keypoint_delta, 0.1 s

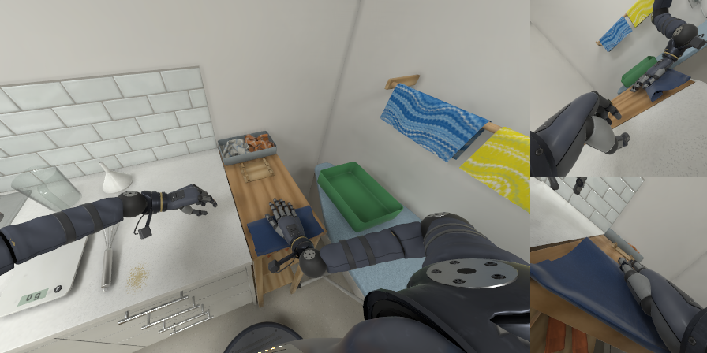R 56 642 351, -14 88 44, -29 -47 84, 29, tips 55 104 74, 26 143 97, 4 153 102, -17 145 97, -40 123 85. L -194 536 368, 45 87 21, -79 50 -37, 17, tips 15 -25 124, 15 -69 125, 6 -44 74, -10 -40 66, -22 -39 60. Base. Head -20 46. Camera 1511, 0 72 70, 100 0 0

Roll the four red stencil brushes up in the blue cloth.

R496503510499498504501502497t500500500i500500500m500500500r500500500l500500500 L500500500504498502497502498t500500500i500500500m500500500r500500500l500500499 B500500500
